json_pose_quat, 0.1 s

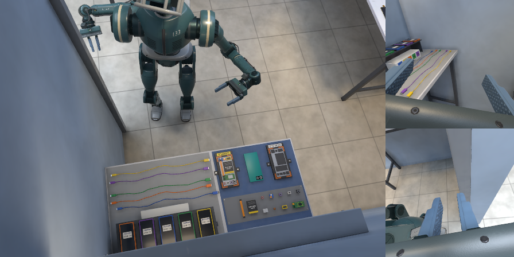R 58 -405 1026, 74 24 -63, 30 -95 0, 24. L 349 320 1084, 55 -83 -7, -80 -50 -35, 110. Base. Camera 1039 109 2515, -33 4 -94, -3 100 5
{"right": {"position": [0.058, -0.405, 1.026], "rotation": [0.068, -0.891, -0.137, -0.427], "gripper": 0.024}, "left": {"position": [0.349, 0.320, 1.084], "rotation": [0.211, 0.572, -0.455, 0.648], "gripper": 0.110}, "base": [0.000, 0.000, 0.000]}

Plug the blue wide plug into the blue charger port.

{"right": {"position": [0.058, -0.405, 1.025]}, "base": [0.002, 0.002, 0.000]}
